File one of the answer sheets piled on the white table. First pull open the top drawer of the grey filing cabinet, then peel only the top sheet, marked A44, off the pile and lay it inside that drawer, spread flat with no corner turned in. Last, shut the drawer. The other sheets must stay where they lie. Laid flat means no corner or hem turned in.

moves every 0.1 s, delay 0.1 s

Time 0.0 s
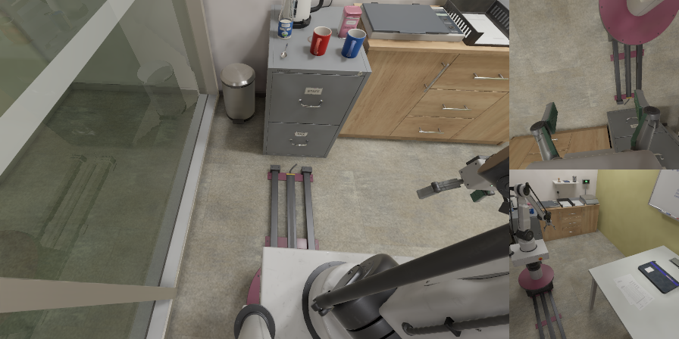C560 R633640306500600500400500507126e570490258 E504560

hold
R500502500
R500508500e500508500
R500517500e500517500
R500526500e501525501
R500533500e505529504
R500532500e504529503
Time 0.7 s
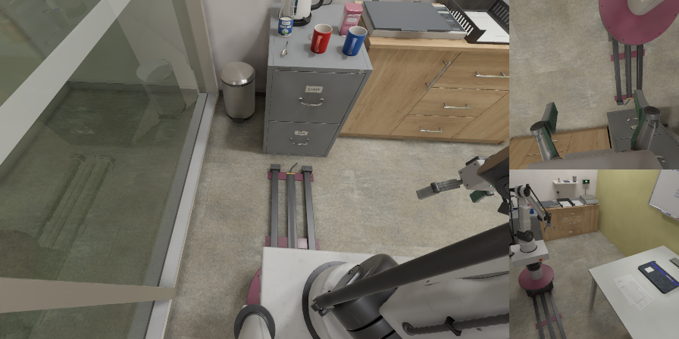C560 R633641306500600500400500507126e571491258 E504560

R500530500e502529502
R500529500e500529500
R500529500e500529500
R500528500e500529500
R500529500e499529500
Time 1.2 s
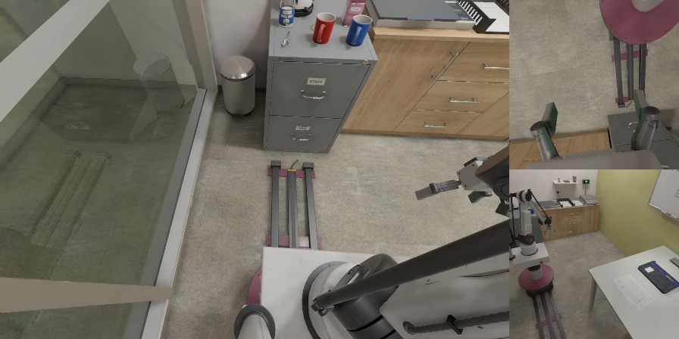C560 R633642306500600500400500507126e572491259 E504560

R500527500e498528498
R500522500e494526495
Re494517495
hold
hold
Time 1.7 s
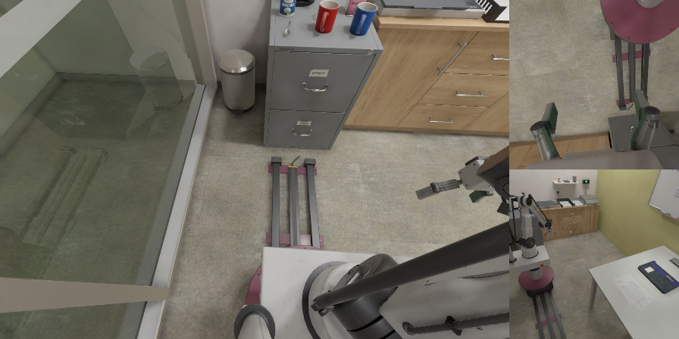C560 R633640306500600500400500507126e570490258 E504560

hold
hold
R490505523503493497492
R480508546506486493485
R472511566508481491500
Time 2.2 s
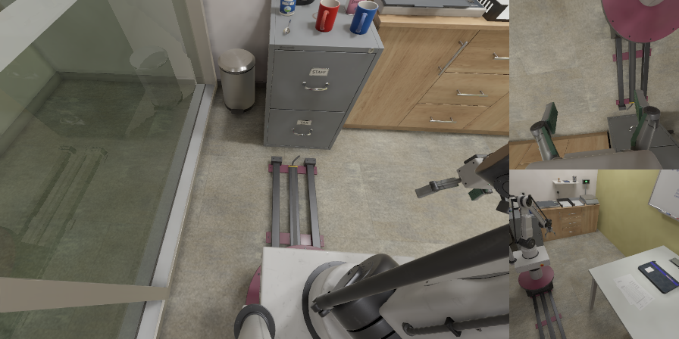C560 R631641311503600502400503501126e570490259 E504560

R469512573509479490477
R468513575510478490500
R467513576510477490469
R467513576510477490500
R466513577510477490478
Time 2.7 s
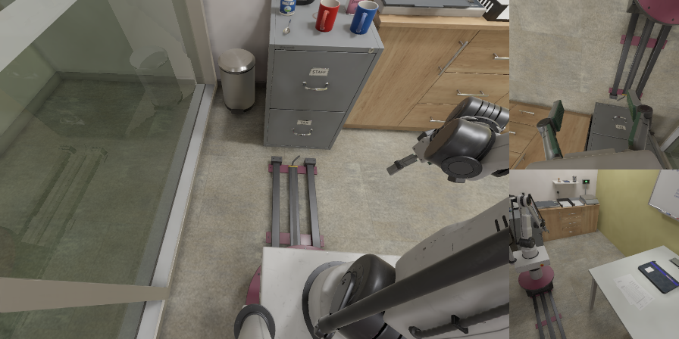C560 R619646340514598516405518473096e570493272 E504560

R466513577510477490500
R466512577511477489492
R466512577511477489500
R466512576511477490490
R466512577510477490500
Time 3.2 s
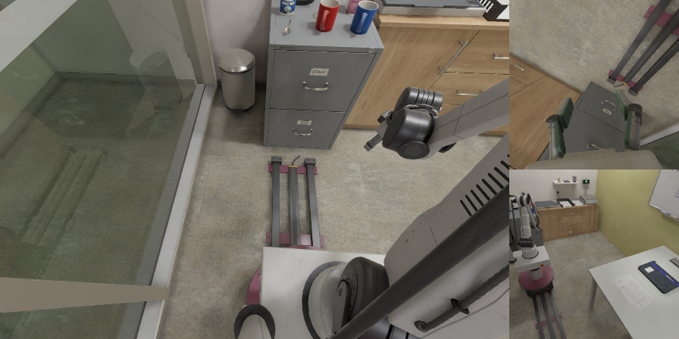C560 R606651371520592534422536450073e568499288 E504560

R466513576510477490490
R466513577510477490500
R466513577510477490491
R466512577510477489500
R466512576510477489491
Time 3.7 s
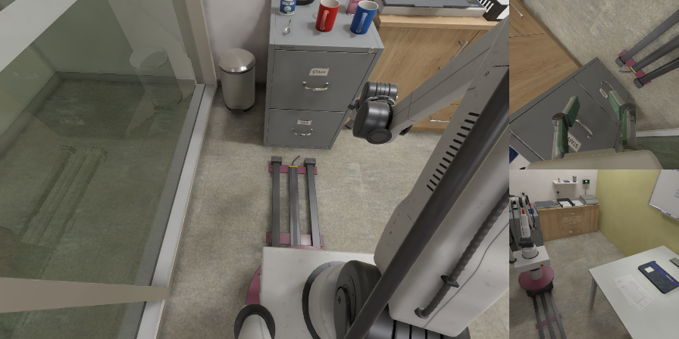C560 R592656401519584551446553434056e564509306 E504560

R466512576510477489500
R466512576510477490491
R466512576511477490500
R467513576511477490491
R469514574510478490500
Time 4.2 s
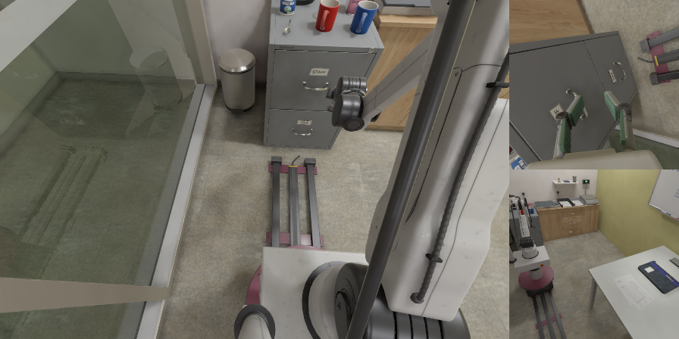C560 R579660430512574567476567430035e561521321 E504560

R472516570509480491500
R480518559507486493500
R488520546
R496522536
R500522528
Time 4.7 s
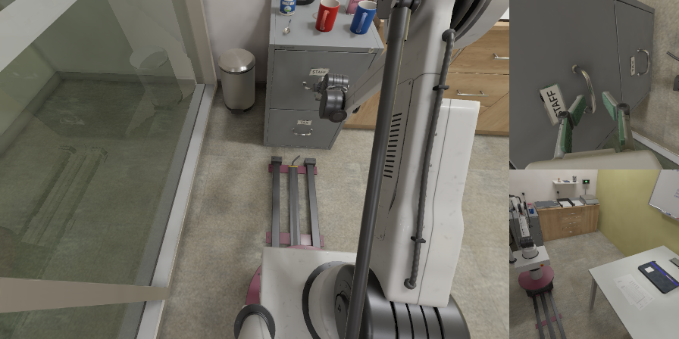C560 R571667453506567574495574433033e559535333 E504560

R501517519
R501509511500499500466
hold
R501501501500500500500
hold
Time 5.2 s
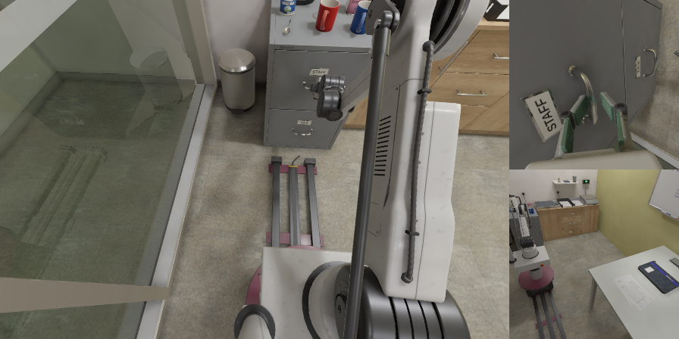C560 R572672458505567574496574433011e559540336 E504560

R500500500
hold
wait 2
B498500500
B492500500
B484500500
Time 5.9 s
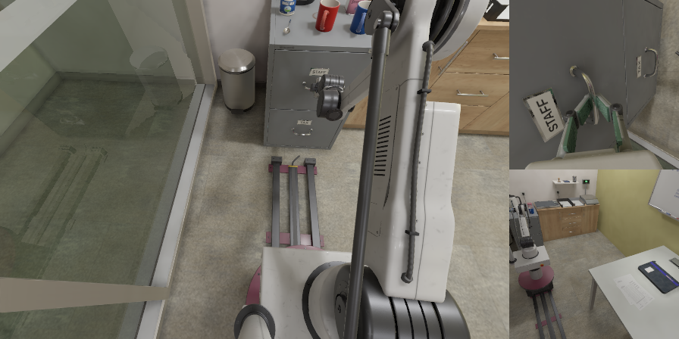C560 R572671459505567574495575434004e559541335 E504560

B475500500
B467500500
B459500500
B452500500
B446500500
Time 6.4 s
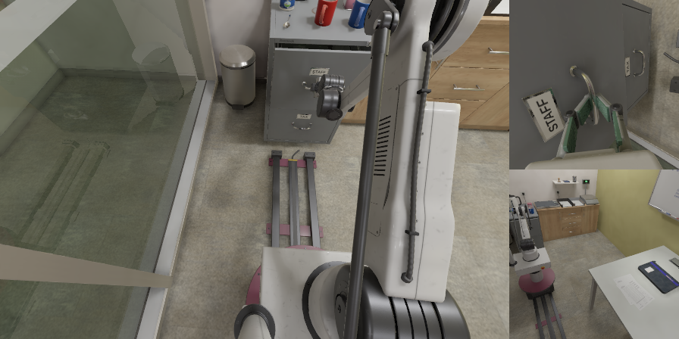C560 R572671458505567574495575434004e559541333 E504560

B441500500
B436500500
B433500500
B431500500
B429500500
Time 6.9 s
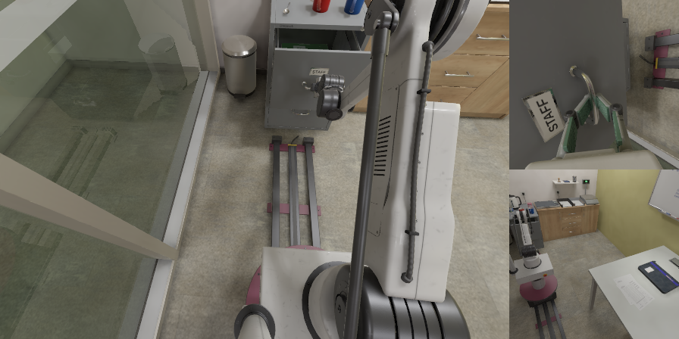C560 R572671458505567574495575434004e559541332 E504560

B428500500
B429500501
B431500501
B434500500
B437500500
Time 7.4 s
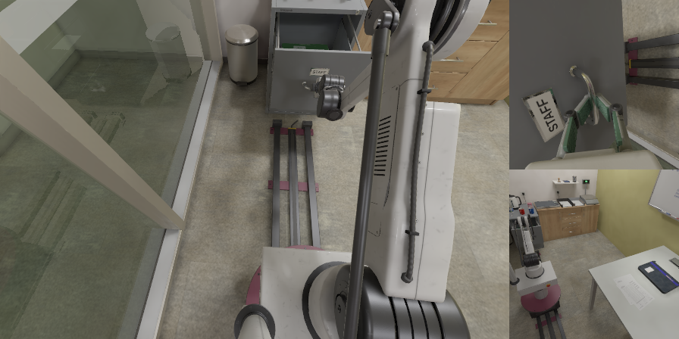C560 R572671458506567574495575434004e559541333 E504560

B442500500
B448500500
B454500500
B461500500
B469500500
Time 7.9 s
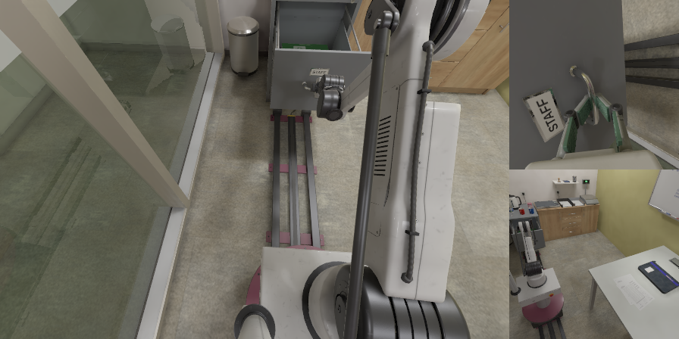C560 R572671458506567574495575434004e559541334 E504560

B477500500
B485500500
hold
hold
hold
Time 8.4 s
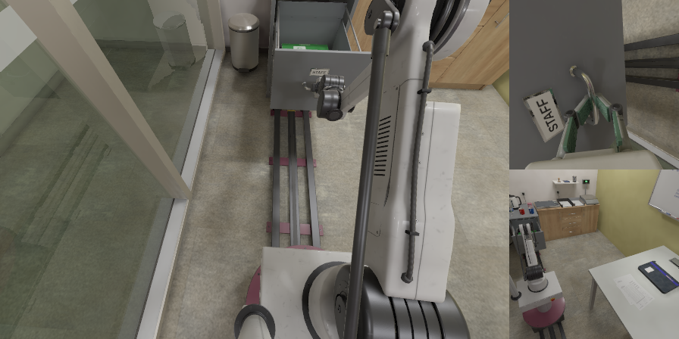C560 R572671458506567574495575434004e559540336 E504560

hold
hold
R500500500500500500528
hold
hold
hold
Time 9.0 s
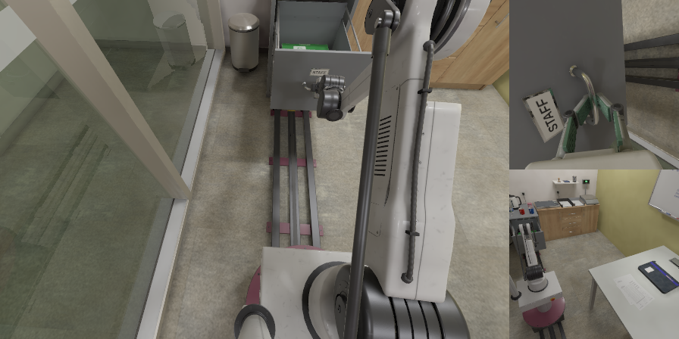C560 R572671458506567574495575433020e559540336 E504560

hold
hold
R500495495
R499484483
R498472474499502501500
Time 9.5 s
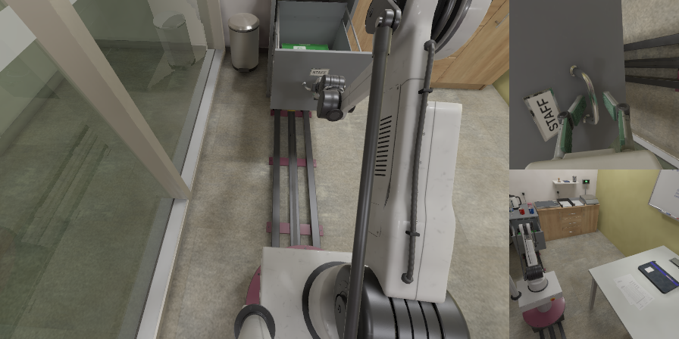C560 R572670456506567574495574433034e559538334 E504560

R498463472498505502503
R499457477495510504507
R499453485491518507500
R500449491488524509505
R500446495487528511500
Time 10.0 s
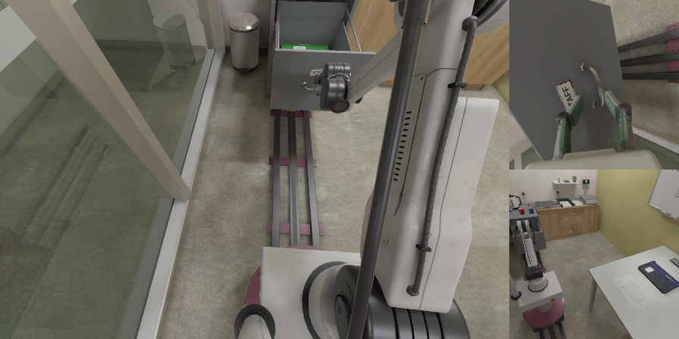C560 R571653448512573567479568430046e556523323 E504560

R501444497487529511505
R500443497487530511500
R499443497486530511505
R498443495486530511500
R497443493486530511512
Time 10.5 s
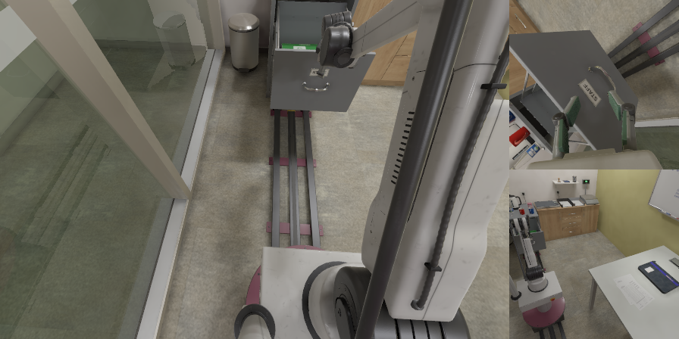C560 R571631446522587544442548434055e552513313 E504560

R495441490487530512500
R493440487487529512520
R491438485487529511500
R489437483486529511523
R488437480486529511500
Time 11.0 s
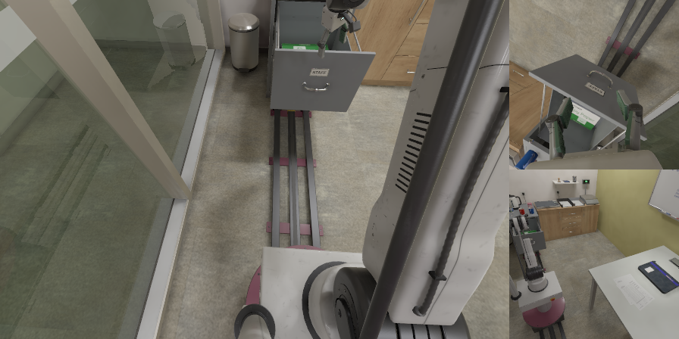C560 R568607442520596518413526457088e551510309 E504560

R487437478486529512523
R487437478486529512500
R486437478486530512523
R486437478486530512500
R488446480488525510500
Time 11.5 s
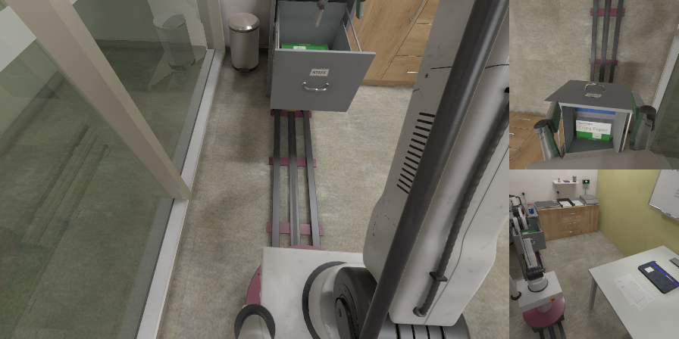C560 R563582433507600494400506493126e552510309 E504560

R492464487491517507500
hold
R498495498498503502500
hold
hold
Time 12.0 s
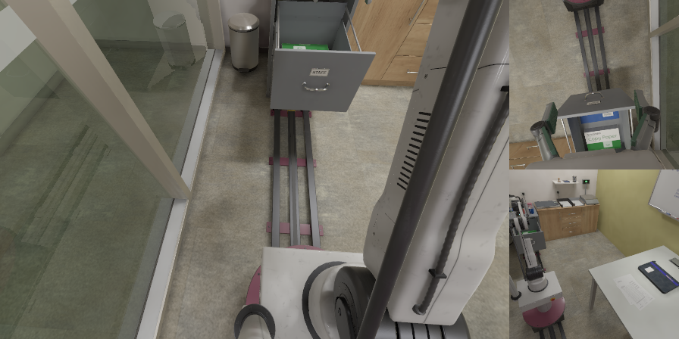C560 R561572429499599486400500508126e553511310 E504560

hold
hold
hold
R500501501
hold
hold
R500500501
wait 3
E499500
E488496
E466488
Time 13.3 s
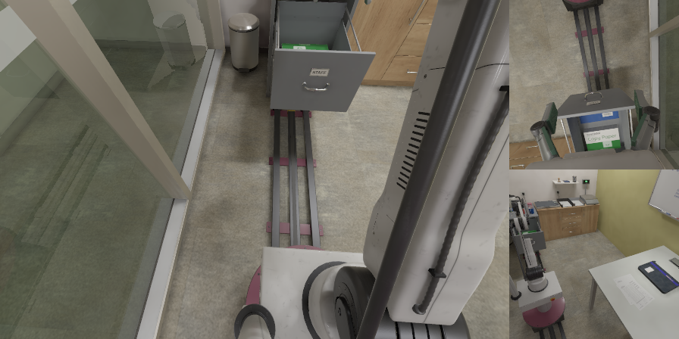C560 R560573430499599486400500507126e553511311 E503560

E437477
E406466
E378456
E357449
E343444
